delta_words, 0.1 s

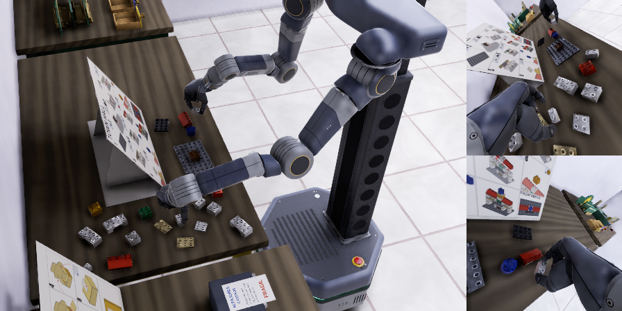R -113 1184 1480, 0 100 1, -85 -1 52, 14, tips 15 27 124, 15 68 125, 6 44 66, -10 40 59, -21 40 53. L -140 1192 1020, 0 100 0, 43 0 -90, 34, tips 15 -13 124, 15 -80 125, 6 -44 74, -10 -40 66, -22 -39 60. Base. Camera 1243, 1 69 73, 100 -1 0

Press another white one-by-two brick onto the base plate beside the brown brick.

R left 3 up 9 near 40 ccw 13 close 14t501517496i502483496m500500498r500501498l500501499 L right 0 open 1t500500500i500500500m500500500r500500500l500500500
